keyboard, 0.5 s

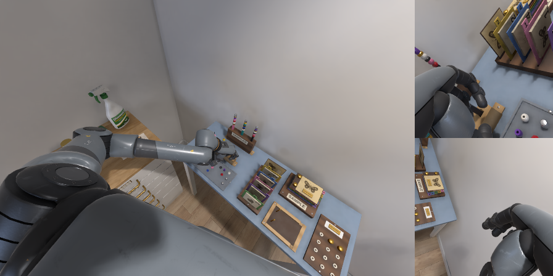R 708 197 -139, 1 96 -28, 13 28 95, 96, tips 17 -13 122, 29 106 123, 6 107 125, -18 107 121. L 93 644 355, -1 100 1, -94 0 -34, 11, tips 17 -27 108, 26 -66 109, 6 -44 75, -13 -40 67. Base. Head 22 53. Camera 1559, 0 80 60, 100 0 0

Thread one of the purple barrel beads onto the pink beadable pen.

L> f74 s4 q4
